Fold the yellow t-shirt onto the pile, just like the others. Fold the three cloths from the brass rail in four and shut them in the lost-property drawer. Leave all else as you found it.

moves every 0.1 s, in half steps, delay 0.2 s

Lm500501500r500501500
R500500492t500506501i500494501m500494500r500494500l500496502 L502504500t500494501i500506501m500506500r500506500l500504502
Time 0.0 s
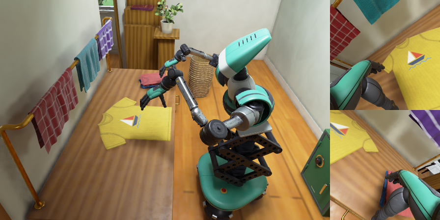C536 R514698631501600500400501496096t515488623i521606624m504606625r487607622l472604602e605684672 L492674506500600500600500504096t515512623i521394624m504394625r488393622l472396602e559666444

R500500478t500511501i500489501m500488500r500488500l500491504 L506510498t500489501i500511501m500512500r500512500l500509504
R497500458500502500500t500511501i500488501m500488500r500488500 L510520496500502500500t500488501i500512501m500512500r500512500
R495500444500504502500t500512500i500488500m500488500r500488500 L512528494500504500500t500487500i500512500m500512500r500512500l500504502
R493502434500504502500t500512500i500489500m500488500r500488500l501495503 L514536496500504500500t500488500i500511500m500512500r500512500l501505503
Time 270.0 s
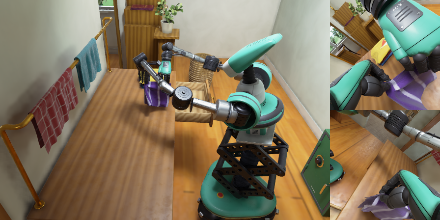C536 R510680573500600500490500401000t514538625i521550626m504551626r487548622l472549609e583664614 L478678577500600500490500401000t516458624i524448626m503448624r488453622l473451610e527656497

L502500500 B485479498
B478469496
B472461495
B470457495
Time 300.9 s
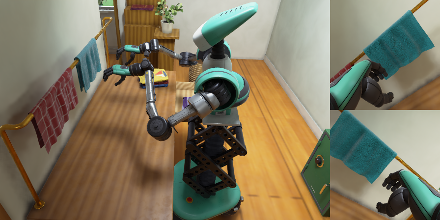C536 R441648586443582506418443508044t515517624i521576625m504576625r488577621l473578609e541665632 L435647527443582506582557491043t515483624i521424625m504424625r488424622l472422610e499664449

R484428486500498494500 L486426490500498494500
R480424486500498494500 L482424490500498494500
R474426486500498494500 L478426490500498494500
R470430488500498494500 L472432492500498494500
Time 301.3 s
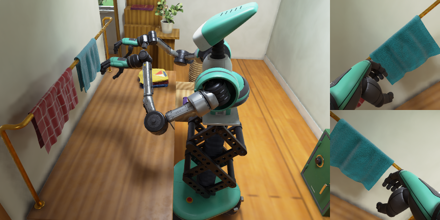C536 R438635584447584505416446507044t515517624i521576625m504576625r488577621l473578609e530658628 L433635525446584505584554492044t515483624i521424625m504424625r488424622l472422610e495657454

R468436492498500494500 L468436492500498494500e480448520
R466442492498500494500 L466440494500500494500
R462448495500498496500 L464446495500500494500
R460452495500498494500 L462452497500498494500
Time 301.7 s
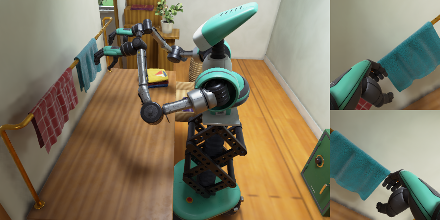C536 R432621582451587504413451507044t515517624i521576625m504576625r488577621l473578609e520649621 L427621523451587504587550493043t515483624i521424625m504424625r488424622l472422610e491647458

R458458497500498494500 L460458499500498494500
R454462499500500492500 L458462499500498492500
R448466501500500488500 L450466499500498488500
R442468501498500484500 L442468501500500484500
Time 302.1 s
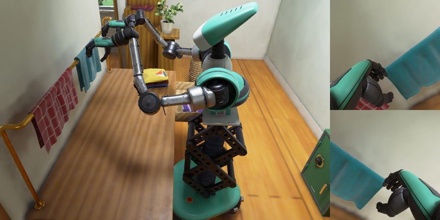C536 R423613581455589503411455506044t515517624i521576625m504576625r488577621l473578609e513639614 L419612523455589504589545494043t515483624i521424625m504424625r488424622l472422610e489638464

R438474503498500484500 L438474503498500484500
R440480505500500486500 L438480503498500486500
R450486505500500488500 L448486505500500490500
R462488503500500492500 L460488503500500492500
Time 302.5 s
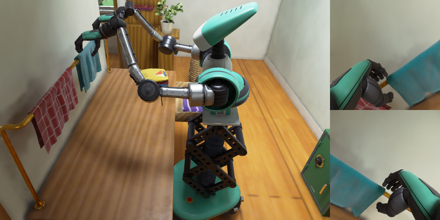C536 R411607582466594502406466506044t515517624i521576625m504576625r488577621l473578609e507625604 L408607523466594502594534494043t515483624i521424625m504424625r488424622l472422610e488625473

R478494502 L478494502
hold
L500500500
hold
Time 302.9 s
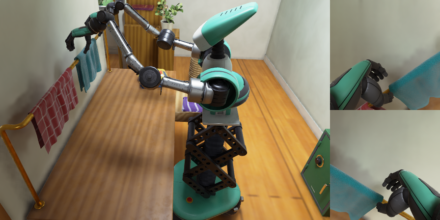C536 R405605582471596502405471506044t515517624i521576625m504576625r488577621l473578609e506618598 L401605524471596502596529493043t515483624i521424625m504424625r488424622l472422610e490619478

hold
hold
hold
L502498498
hold
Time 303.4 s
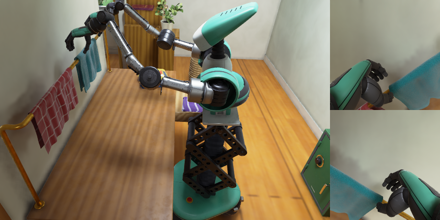C536 R405605582470595502405470506044t515517624i521576625m504576625r488577621l473578609e506618598 L401605524471596502595529493044t515483624i521424625m504424625r488424622l472422610e489619477

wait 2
R498502502500500498500t500495500i500505500m500505500r500505500l500505500 L500502502500498498500t500505500i500495500m500495500r500494500l500494500
R494506504 L498504504
R490512506500498496500m500504500 L496508506500498496500i500496500m500496500
R488518508500496496500 L496512506500498496500
R488520506500496496500l500501500 L496514506500496496500
